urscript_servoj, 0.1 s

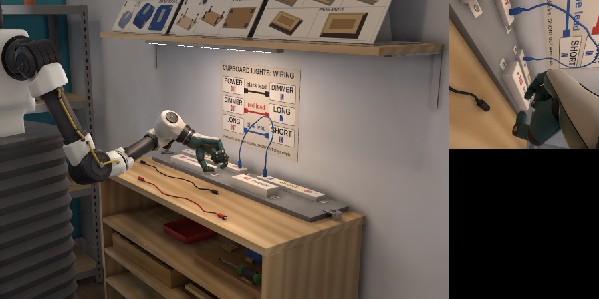R joints 8 17 95 -32 -73 10, 449 -475 80, -16 -65 -75, 94 -33 8, 12, tips 17 28 107, 17 66 108, 6 43 75, -10 40 66, -22 39 60. Torso joints 438. Base. Camera -928 -1509 568, 78 57 -24, 59 -81 0
servoj([0.1433, 0.3047, 1.6590, -0.5506, -1.2816, 0.1660])
rq_move(223)
set_thumb([0.017, 0.028, 0.107])
set_index([0.017, 0.066, 0.108])
set_middle([0.006, 0.043, 0.075])
set_ring([-0.010, 0.040, 0.066])
set_little([-0.022, 0.039, 0.060])
set_torso([0.438])
set_base([0.000, 0.000, 0.0000])

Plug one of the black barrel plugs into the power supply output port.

servoj([0.1192, 0.2564, 1.6104, -0.6512, -1.2209, 0.1218])
rq_move(222)
set_thumb([0.017, 0.027, 0.107])
set_little([-0.021, 0.039, 0.060])
